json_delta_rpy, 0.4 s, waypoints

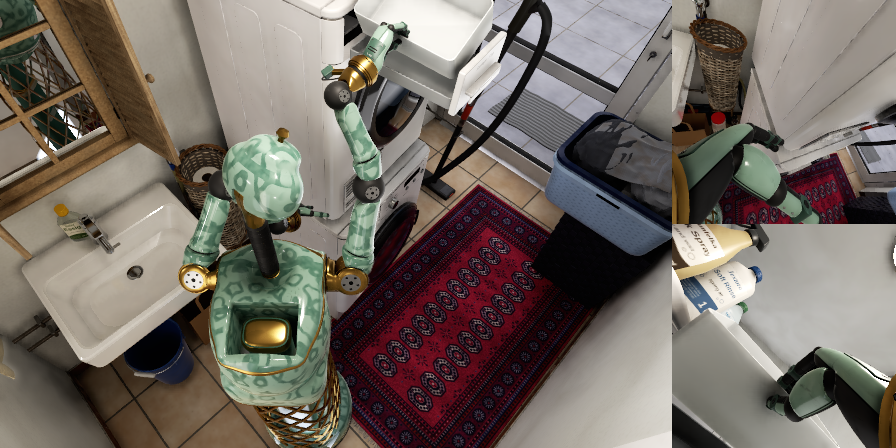R 404 -247 1688, 69 -63 -35, 23 -28 93, 3, tips 14 28 104, 17 44 106, 3 43 105. L 343 -60 1129, 33 -85 -42, -63 -52 58, 81, tips 13 10 103, 18 -89 104, 3 -90 105. Camera -458 -127 2267, 55 1 -83, 2 -100 0

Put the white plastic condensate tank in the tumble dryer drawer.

{"right": {"position": {"x": 1.9, "y": -0.2, "z": -1.3}, "rotation": {"roll": 0.4, "pitch": 0.1, "yaw": 0.4}, "grip": 0.00, "thumb": {"thumb_x": 3.4, "thumb_y": 13.4, "thumb_z": -4.2}, "index": {"index_x": -0.4, "index_y": -10.3, "index_z": -3.9}, "middle": {"middle_x": 0.5, "middle_y": -4.4, "middle_z": -2.9}}, "left": {"position": {"x": 0.7, "y": 1.1, "z": 0.4}, "rotation": {"roll": -0.2, "pitch": -0.1, "yaw": 0.0}}}
